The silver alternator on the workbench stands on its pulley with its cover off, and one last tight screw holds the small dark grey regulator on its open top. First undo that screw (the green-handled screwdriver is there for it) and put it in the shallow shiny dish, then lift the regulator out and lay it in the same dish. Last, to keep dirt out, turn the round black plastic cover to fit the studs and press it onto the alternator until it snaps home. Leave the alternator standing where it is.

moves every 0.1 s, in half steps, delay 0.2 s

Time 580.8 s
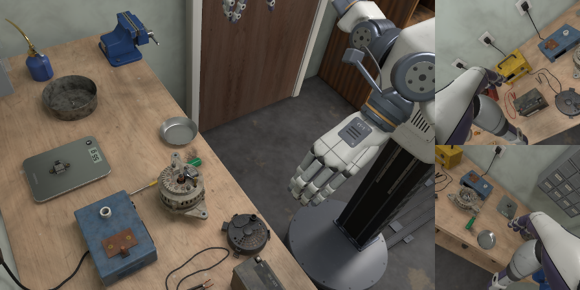C550 R528622463500600500415500447096t515488623i521606624m504606625r487607622l472604602e575614543 L553630345500600500585500553096t515512623i521394624m504394625r487393622l472396602e632618310

hold
R500496500 L500496500
R500484500e500484500 L500484500e500484500
R500468500e500468500 L500468500e500468500
R500454500e500454500 L500454500e500454500
R502446501e502446499 L502446501e499450502
R500444500e502446499 L500446500e499450502
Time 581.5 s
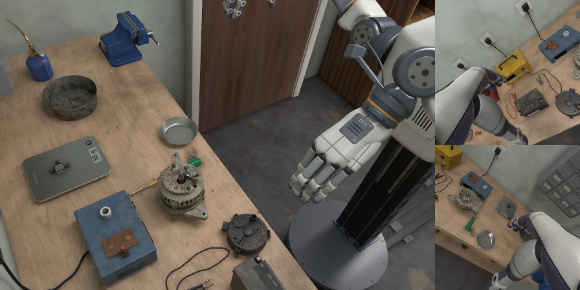C550 R528617463500600500415500447096t515488623i521606624m504606625r487607622l472604602e575609543 L553626345500600500585500553096t515512623i521394624m504394625r487393622l472396602e632612310

R500450500e501452498 L500450500e499454502
R500458500e500458500 L500456500e500456500
R500458500e500456500 L500456500e500456500
R500454500e500454500 L500454500e500454500
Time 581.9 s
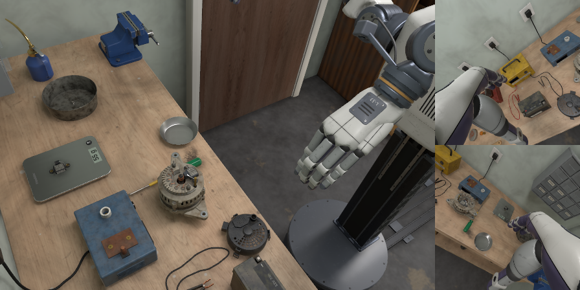C550 R528608463500600500415500447096t515488623i521606624m504606625r487607622l472604602e576601543 L553616345500600500585500553096t515512623i521394624m504394625r487393622l472396602e631605310

R500454500e500456500 L500456500e500456500
R500458500e500458500 L500458500e500458500
R500462500e500460500 L500460500e500460500
R500468500e498468501 L500468500e501464498
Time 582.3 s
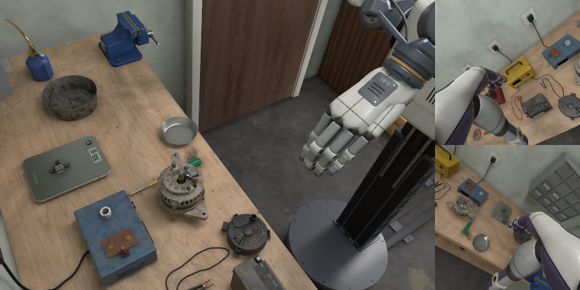C550 R528599463500600500415500447096t515488623i521606624m504606625r487607622l472604602e576592543 L553607345500600500585500553096t515512623i521394624m504394625r487393622l472396602e631596310

R500482500e495480503 L500482500e501474496
hold
hold
hold
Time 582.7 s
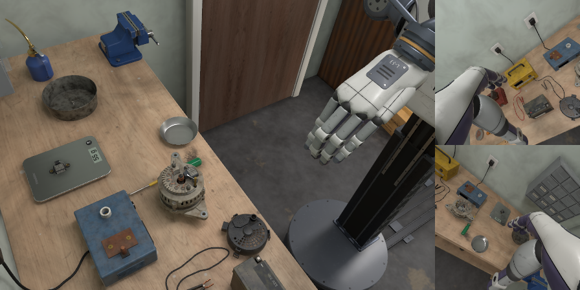C550 R528593463500600500415500447096t515488623i521606624m504606625r487607622l472604602e575585543 L553601345500600500584500554096t515512623i521394624m504394625r487393622l472396602e632588310

hold
R500498500
B502500500
B512500500
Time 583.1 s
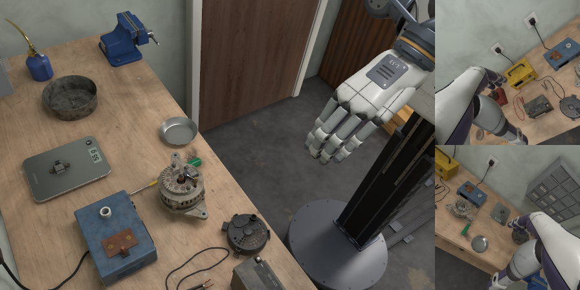C550 R528593463500600500415500447096t515488623i521606624m504606625r487607622l472604602e575585543 L553601345500600500585500553096t515512623i521394624m504394625r487393622l472396602e632589310

B528500500
B542500500
B548500500
B545500500
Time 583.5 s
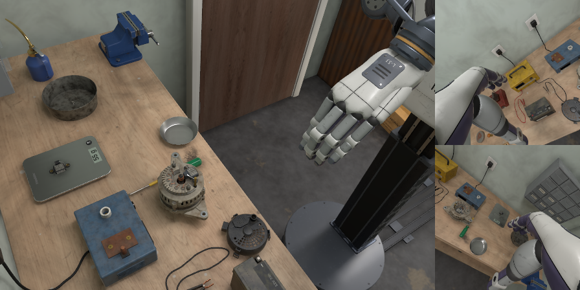C550 R521592459499600500415499447096t515488623i521606624m504606625r487607622l472604602e566585538 L546600341499600500585501553096t515512623i521394624m504394625r487393622l472396602e623589304

B535500500
B520500500
hold
hold
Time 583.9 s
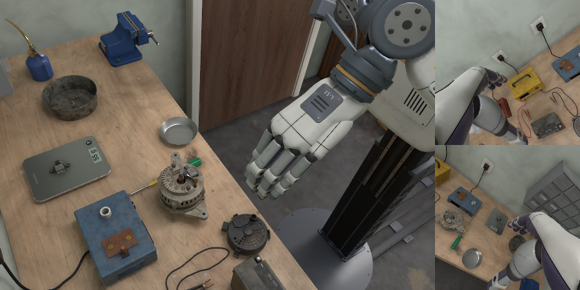C550 R504594448501600501415501447096t515488623i521606624m504606625r487607622l472604602e555585530 L529602330501600501585499553096t515512623i521394624m504394625r487393622l472396602e611589297

hold
hold
hold
hold
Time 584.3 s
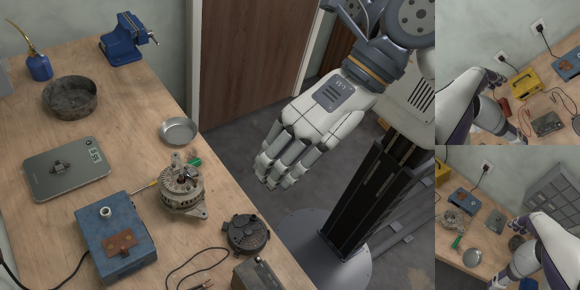C550 R508592450500600500415500447096t515488623i521606624m504606625r487607622l472604602e554585530 L532600332500600500585500553096t515512623i521394624m504394625r487393622l472396602e610589296

hold
hold
hold
hold
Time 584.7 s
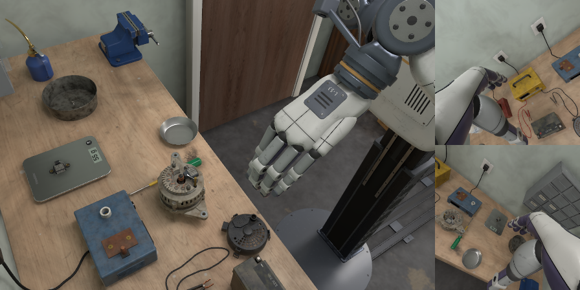C550 R506593449500600500415500447096t515488623i521606624m504606625r487607622l472604602e553585530 L531601331500600500585500553096t515512623i521394624m504394625r487393622l472396602e610589296

hold
R494502498
R493508502501496498500
R489516509503492497500
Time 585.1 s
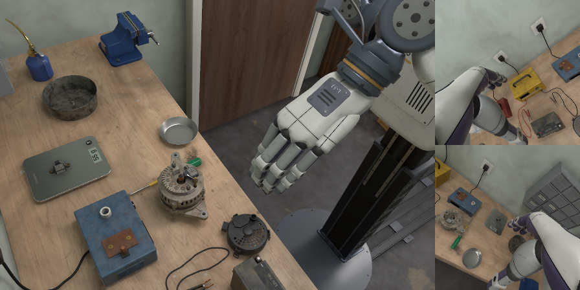C550 R506593449500600500415500447096t515488623i521606624m504606625r487607622l472604602e553585530 L531601331500600500585500553096t515512623i521394624m504394625r487393622l472396602e610589296

R481528516504486495500e495522505
R470542519504482495500e492532506
R461558520504476493500e488544507
R456574523505468491500e484554506
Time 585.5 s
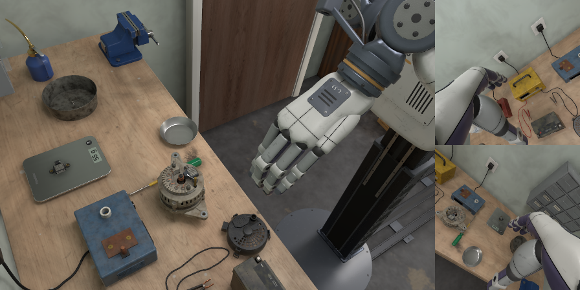C550 R503598452503600502420504440096t515488623i521606624m504606625r487607622l472604602e552589530 L531601331500600500585500553096t515512623i521394624m504394625r487393622l472396602e610589296

R454588523505462491500e482558503
R453600518504458493500e478564498
R455614512504452493500e475568493
R459628505502448494500e474572491
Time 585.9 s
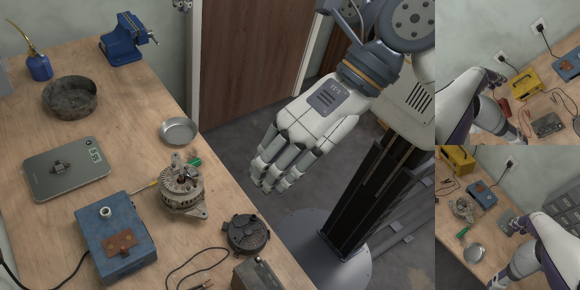C550 R494615456508599506438510422096t515488623i521606624m504606625r487607622l472604602e548601531 L531601331500600500585500553096t515512623i521394624m504394625r487393622l472396602e610589296

R464638496499444496500e477576487 Le500502500
R470646488497442497500e472576480
R480646476496438501500e472578474
R490652468496438501500e473572470
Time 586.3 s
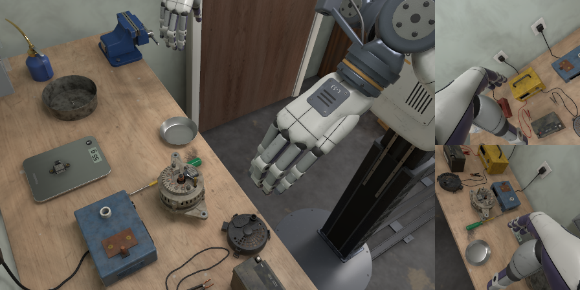C550 R488638457509599509466512407096t515488623i521606624m504606625r487607622l472604602e545612529 L531601331500600500585500553096t515512623i521394624m504394625r487393622l472396602e610589296

R501646461493440502500e478568469
R508638457491442504500e477562464
R515628454490444506500e481556466
R517616455490448507500e479548463
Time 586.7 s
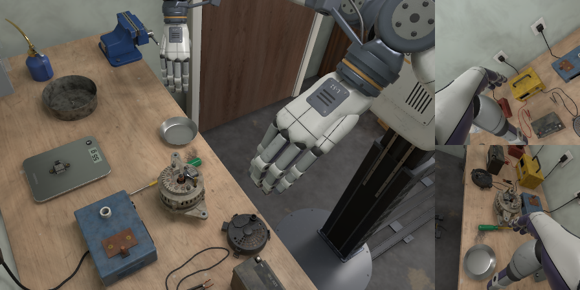C550 R486668450505600508507508401096t515488623i521606624m504606625r487607622l472604602e539627523 L531601331500600500585500553096t515512623i521394624m504394625r487393622l472396602e610589296

R521600456490452506500e482540466
R521582462492460506500e486534469
R520566466492466506500e489528474
R517550476495476505500e493520481
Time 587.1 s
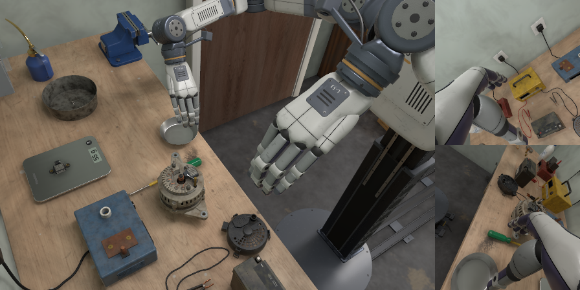C550 R489692440499600502544502410096t515488623i521606624m504606625r487607622l472604602e534639515 L531601331500600500585500553096t515512623i521394624m504394625r487393622l472396602e610589296

R513532485496484501500e495512488
R506516493498492501500
hold
hold
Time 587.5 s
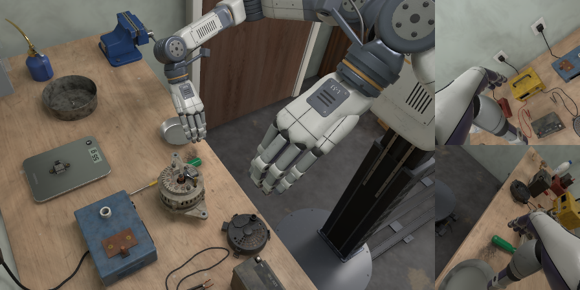C550 R492699436497600498555500417096t515488623i521606624m504606625r487607622l472604602e533642512 L531601331500600500585500553096t515512623i521394624m504394625r487393622l472396602e610589296

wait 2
Lt500503499i500496498m500498499
Lt500511495i500486493m500491496r500495498l500498499
Lt500518489i500481488m500485491r500489494l499493495
Lt504520485i500480486m500485489r500481487l498485488
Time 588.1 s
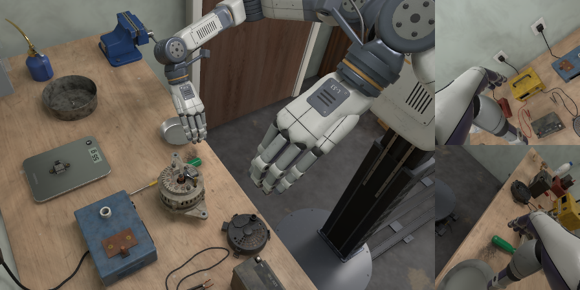C550 R492699436497600498555500417096t515488623i521606624m504606625r487607622l472604602e533642512 L531601331500600500585500553096t515516622i521392623m504391624r487392621l472395602e610589296

Lt500514488i500487488m500485488l498484485
Li500493492m500489491
Lr500493494
Lm500498498
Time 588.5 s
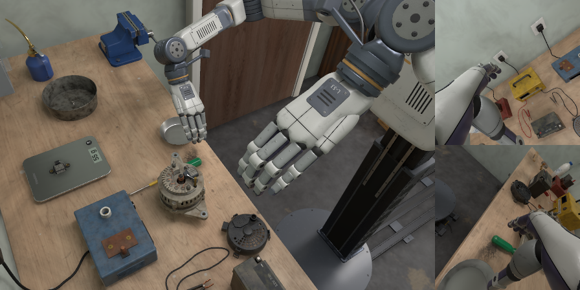C550 R492699436497600498555500417096t515488623i521606624m504606625r487607622l472604602e533641512 L531601331500600500585500553096t516536607i521372608m504372610r487374609l470380590e610589296

Ll499497496
L491508504
L468530512502500501500
L435564525506500500500l499497496
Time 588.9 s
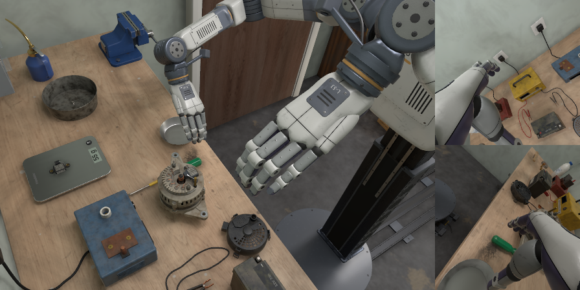C550 R492699436497600498555500417096t515488623i521606624m504606625r487607622l472604602e533641512 L531601331500600500585500553096t515536606i521371607m504370608r487369605l470380589e610589296

L403600544508500500500
L381634562508502500500
L373664583508504502500l499497496
L378684601507506504500
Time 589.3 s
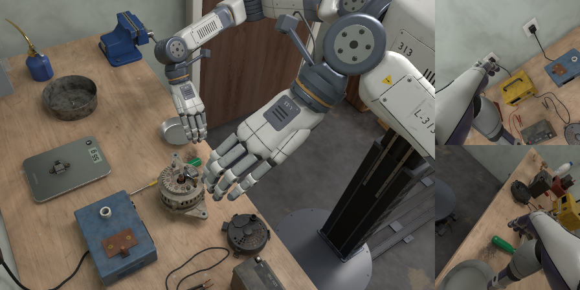C550 R492699436497600498555500417096t515488623i521606624m504606625r487607622l472604602e533641512 L517615338500600504585498553096t515537606i521371607m504370608r487369605l470379588e602594300

L395692618507508506500
L416690630506510508500l499497496
L437676636504512509500
L458652629504512509500
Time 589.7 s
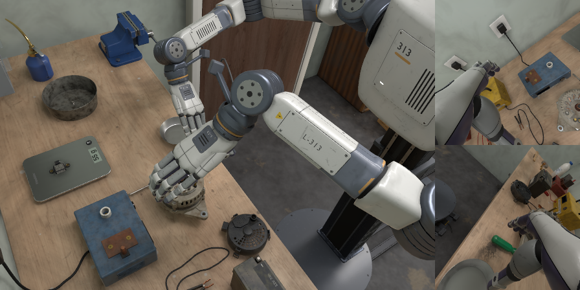C550 R492699436497600498555500417096t515488623i521606624m504606625r487607622l472604602e533641512 L493656362499600510588496548096t515537606i521371607m504370608r487369605l470378587e582618320

L475618611504512509500l499497496
L488580582504510507500e488544551
L495544546e491520531
L499516518
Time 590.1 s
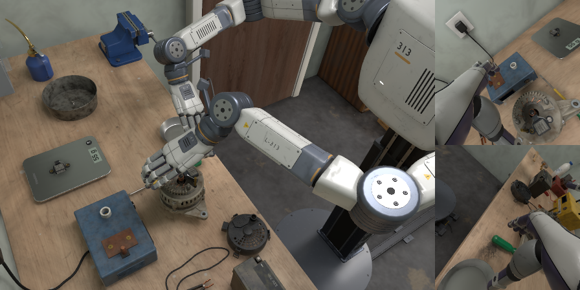C550 R492699436497600498555500417096t515488623i521606624m504606625r487607622l472604602e533641512 L487679383496599512591499541096t515537606i521371607m504370608r487369605l470377586e577630333

Ll500498497
L500500500
hold
Rt500502501i500498501m500498500r500498500l500498501 Li500500501r500501500
R502504494t500512501i500488501m500488500r500488500l500491505 L500506500l499498497
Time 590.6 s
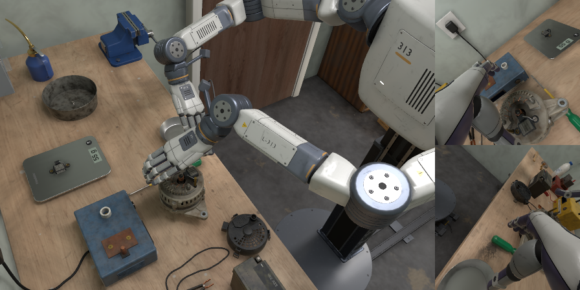C550 R492699436497600498555500417096t515488623i521606624m504606625r487607622l472604602e533641512 L486683387494599513592500540096t515537606i521370607m504370608r487369605l470377586e576632337

R503512488t500511501m500488500r500488500l500492504 L500514500t500499501i500501501m500501501r500501501l499498498
R507520483t500513500i500488500m500488500r500489500l501493503 L502528501i500501501
R508526479t500511500i500489500m500488500r500488500l501489503 L500540500t500498502i500502502m500502502r500501502l500499499
R509530475t500513500i500488500m500488500r500488500l500487502 L500548500t500497502i500502502m500501501
R509530474t500514500i500489500m500488500r500488500l499489500 L500550500t500499501m500501501r500502501l501501502
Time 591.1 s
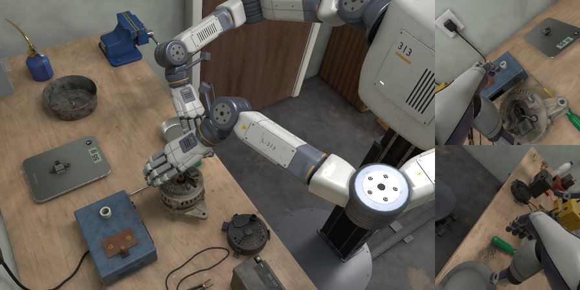C550 R493702434497600498555500416074t515502624i521591625m504592625r488593622l473592608e533644510 L486686387495599513592500540096t515536607i521371608m504371609r487370605l469376585e577635337

R509530474t500503500i500500499m500499500r500494500l499497499 L502546501t500497502i500502502m500501501
R511530474t501516498i500493499m500496499r500495500l500499499 L502540501t499500500r500502502
R511530476500498500500t500503500i500495500m500495500r500496500l500498500 L500534500t500498502i500503502m500502501l500501501
R509530475t500502500m500495500 L500534500t500501500i500501501r500501501l500499500
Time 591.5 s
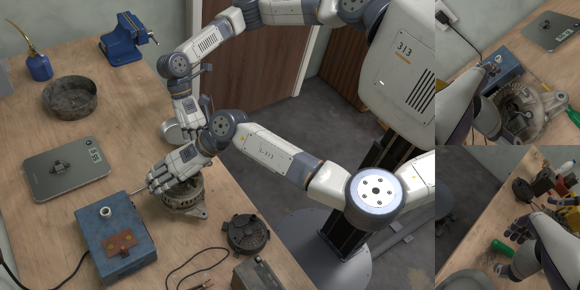C550 R494707429497600498555500417051t515515624i521580625m504581625r488580622l472580609e533647508 L486695387495599513592500540096t515534609i521373610m504372610r487372607l470377586e578639339

R506530477t499500500i500499500m500499500r500498500 L501530498t500498501i500502501r500501501l500501501e501508504
R504530478t501520496i500490499m500496499 L500526500t500501499i500502501m500501501r500502502
R503530482t500502500i500498500m500499500 L500516500t500494505i500513509m500511509r500513509l502510510
R502528484t500494501i500502501 Lt500495505m500511509r500514509l501512510
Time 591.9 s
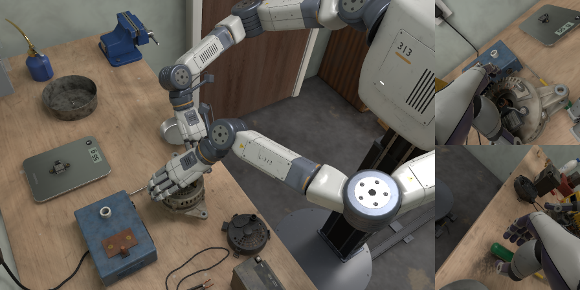C550 R496713424497600498556500417042t515519624i521575625m504577625r488576622l472578609e532651504 L487701387495599513592500540096t515533610i521375612m504374611r488373608l470378587e578642340

R499526487m500500501 Lt500501499i500512508m500512508r500514509l501512510
R496526491i500503500 Li500508505m500513507r500512506l500510507
R491526493 Lt500503497i500500499m500512505r500512503l500509506
R491526493 Li500500499m500512503r500512501l500509505
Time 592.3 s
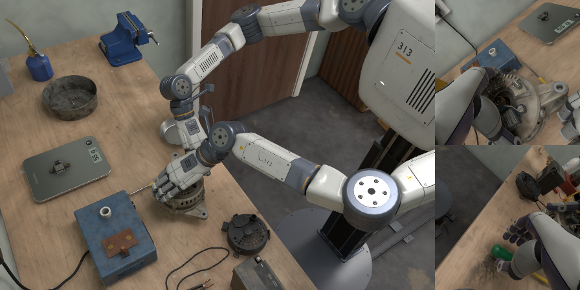C550 R496719421497600498556500417041t515519624i521575626m504576625r488576622l472578609e532655500 L487703387494599513592500540096t515532611i521385620m504386621r488389619l472392600e578642340

R493524494 Lt500497503i500505502m500499500r500501500l500501501
R493520496 Lt500480511i499519507m500505501r500501501
R497514497 Lt501463516i499529508m500511501r500500501
Lt502454513i499535507m500517501r500510502
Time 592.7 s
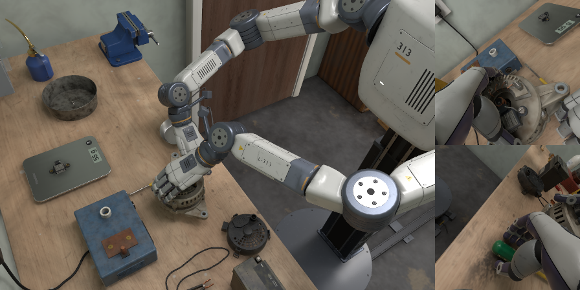C550 R495724420497600498556500417042t515518624i521575625m504575626r488576622l472578609e532658497 L486703386494599513592500540096t516533610i521387620m504393624r487396621l472400605e578642340

Lt501459509i498535506m501517501r501512502
Lt500452507i498542505m501525500l501506503
Lt499452506
Rt500503499i500500501m500499499r500497500l500497500 Lt498452506m502525500
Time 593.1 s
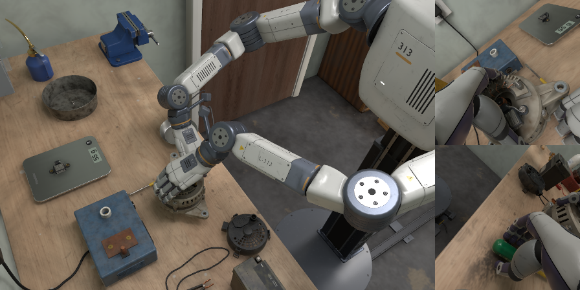C550 R495725419497600498556500417042t515518624i521575625m504575626r488576622l472578609e532658496 L486703386494599513592501540096t517522619i522391622m503394625r487397622l472398604e578642340

R498502501t501514498i500494500m500496499 Lt496453505
R498500501t502524494i500489498m500493498r500494500l500494500
Rt502527492i500485496m500492498r500494500l500495500 Lt495455505m503526500r502512502
Rt502520493i499487496m500492498r500493500l500494500 Lt494455505m503527500
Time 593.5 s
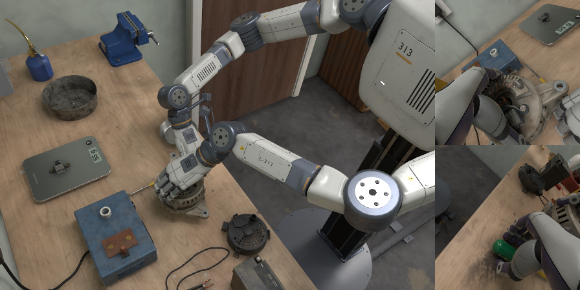C550 R495725419497600498556500417031t516526623i521572626m504573625r488574622l472575609e532658496 L487702386494599513592500540096t519521619i522391622m502394625r487397622l473404607e578642340

Rt501516495i499486497m500493499l500495500 Lt493456505
Rt501517495m500493499r500496499
Rt501518494i500486497m500493499r500496499l500497500 Lt492457506
Rt502521493i500485496m500492499l500497500
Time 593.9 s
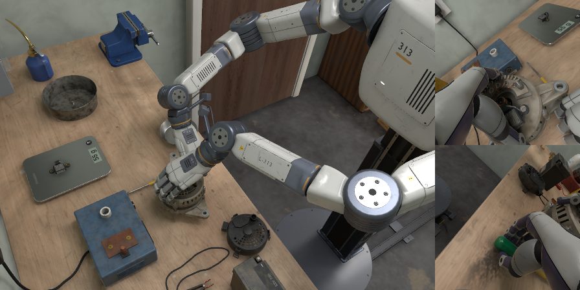C550 R495725419497600498556500417020t516534622i521569625m504568624r487568622l472569609e532658496 L487702386495599513592499540096t518523619i523391622m503394625r487397622l473404607e578642340

Rt502522492i500484496m501492498l500497500
hold
Lm503528500r503513502
hold
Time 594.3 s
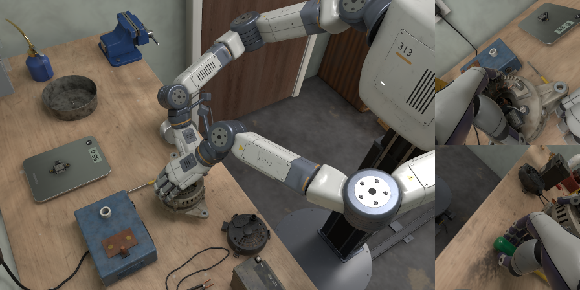C550 R494725420497600498556500417019t516533623i521568625m504567625r487566622l472565609e532658496 L486702387495599514592499540096t517523619i523392622m503394625r487397622l473404607e578642340

hold
R498504501
hold
Li496541504m503529500r502514502
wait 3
Re507514496
Re517528490
Re523538486
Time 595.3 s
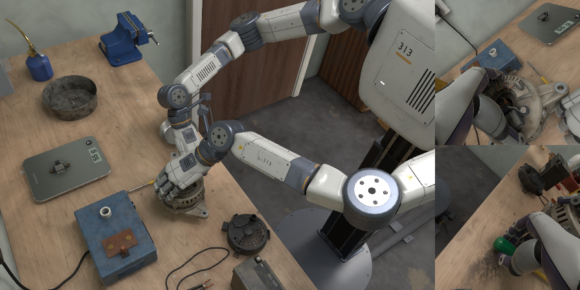C550 R494725420497600498556500417019t517533623i521567625m504567625r487566622l472564609e532658496 L486702387495599514592499540096t517523619i523392623m504394625r488397622l473404607e578642341

Re523538484 Lt494457506i495540504
Re524540482
Re524538480
R498500508
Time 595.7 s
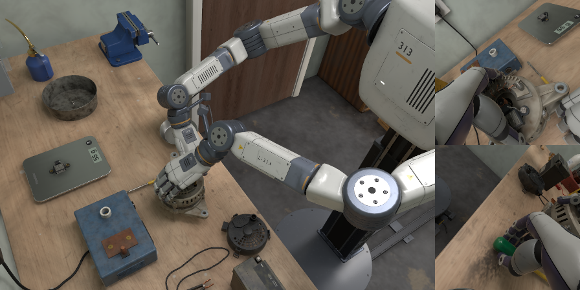C550 R494725420497600498556500417019t517533623i521567625m504567625r487566622l472564609e537666493 L486702387495599514592499540096t517523619i523392623m504394625r488397622l473404607e578642341

R500494516
R499480527
R495464532
R489442539501504496500
